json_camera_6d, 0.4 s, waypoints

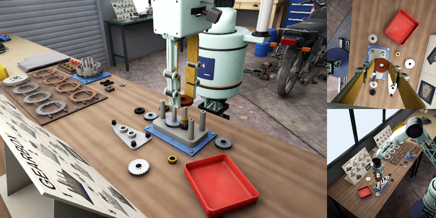R 52 -40 592, 3 86 52, -69 39 -61, 52. Base. Camera 1245, -3 -86 -50
{"arm": {"position": [0.052, -0.040, 0.592], "rotation": [0.722, 0.337, -0.604, -0.691, 0.394, -0.606], "gripper": 0.052}, "base": [0.000, 0.000, 0.000]}

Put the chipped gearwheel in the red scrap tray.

{"arm": {"position": [0.105, 0.055, 0.488], "rotation": [0.723, 0.326, -0.609, -0.690, 0.386, -0.612], "gripper": 0.042}, "base": [0.000, 0.000, 0.000]}
